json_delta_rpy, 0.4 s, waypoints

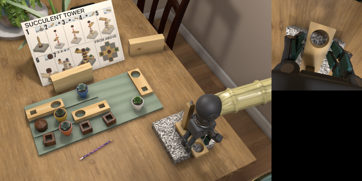R 516 -208 85, 1 1 -100, 1 100 1, 70. Camera 94 272 1123, 56 -29 -78, -43 -90 2

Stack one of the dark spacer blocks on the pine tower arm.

{"arm": {"position": {"x": 3.1, "y": 9.7, "z": 92.5}, "rotation": {"roll": 0.0, "pitch": 1.2, "yaw": -1.8}}}
